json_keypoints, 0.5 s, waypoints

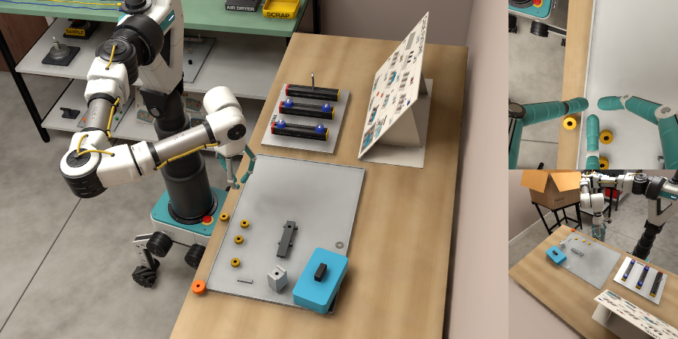R 394 -273 102, 0 6 -100, 96 -27 -2, 13, tips 0 -13 199, 11 6 200, -11 6 200. Base. Camera 1021 -1274 1375, -34 60 -72, 91 40 -9
{"arm": {"points": [394.1, -279.8, 221.8, 378.0, -268.8, 102.2, 409.8, -277.6, 101.7], "thumb": [0.0, -13.1, 199.4], "index": [11.2, 6.1, 199.8], "middle": [-11.4, 6.0, 199.8]}, "base": [0.0, 0.0, 0.000]}

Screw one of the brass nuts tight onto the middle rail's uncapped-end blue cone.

{"arm": {"points": [370.5, -330.1, 199.9, 344.0, -330.4, 79.8, 397.4, -326.8, 80.0], "thumb": [0.0, -23.9, 199.4], "index": [20.2, 11.9, 199.8], "middle": [-19.4, 11.0, 199.8]}, "base": [-0.2, 0.2, 0.000]}
